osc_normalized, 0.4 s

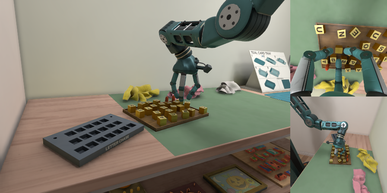R 461 -193 69, -1 0 -100, 59 80 0, 33, tips 0 -25 152, 22 13 152, -20 12 152. Camera 109 419 248, 64 -72 -26, -73 -68 6

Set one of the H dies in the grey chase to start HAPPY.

[0.005, 0.000, -0.072, 0.000, 0.002, -0.011, 0.59, 0.000, -0.002, 0.007, 0.005, 0.003, 0.009, -0.012, 0.009, 0.008]
